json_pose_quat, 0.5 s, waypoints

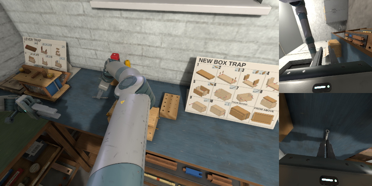R 722 169 22, -9 50 -86, -98 -18 0, 6. L 474 227 136, 2 -100 0, -1 0 -100, 24. Base. Camera 228 -278 636, 67 24 -70, 30 -95 -4
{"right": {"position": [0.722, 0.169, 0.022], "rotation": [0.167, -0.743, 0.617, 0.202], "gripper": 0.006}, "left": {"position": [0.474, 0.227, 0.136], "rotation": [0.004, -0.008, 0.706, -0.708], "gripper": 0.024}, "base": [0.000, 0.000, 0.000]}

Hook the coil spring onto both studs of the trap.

{"right": {"position": [0.721, 0.168, 0.134], "rotation": [0.207, -0.822, 0.495, 0.192], "gripper": 0.000}, "left": {"position": [0.475, 0.224, 0.137], "rotation": [0.010, -0.002, 0.712, -0.702], "gripper": 0.064}, "base": [0.000, 0.000, 0.001]}
